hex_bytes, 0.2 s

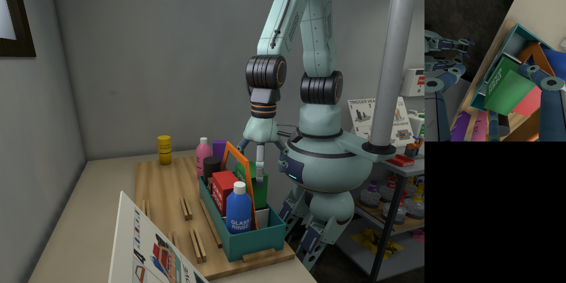R 124 282 565, 0 100 0, -96 0 -27, 103, tips 0 -66 147, 50 24 148, -50 25 147. Base. Camera 455, 0 33 94, 100 0 0

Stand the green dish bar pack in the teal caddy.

80280193680080080060D800800800800800800800800800800800800
